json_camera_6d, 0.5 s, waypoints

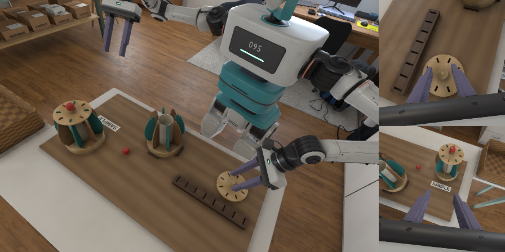R -278 -279 705, -28 93 23, -94 -32 14, 56. L 160 191 665, -61 50 62, 7 -74 67, 46. Base. Camera 656, 11 -66 -75
{"right": {"position": [-0.278, -0.279, 0.705], "rotation": [-0.199, 0.175, -0.964, -0.939, -0.316, 0.137], "gripper": 0.056}, "left": {"position": [0.160, 0.191, 0.665], "rotation": [-0.789, -0.448, -0.420, 0.067, -0.743, 0.666], "gripper": 0.046}, "base": [0.000, 0.000, 0.000]}

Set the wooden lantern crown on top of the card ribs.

{"right": {"position": [-0.278, -0.279, 0.704], "rotation": [-0.199, 0.175, -0.964, -0.939, -0.316, 0.137], "gripper": 0.056}, "left": {"position": [0.158, 0.204, 0.679], "rotation": [-0.790, -0.448, -0.419, 0.066, -0.742, 0.668], "gripper": 0.001}, "base": [0.000, 0.000, 0.000]}
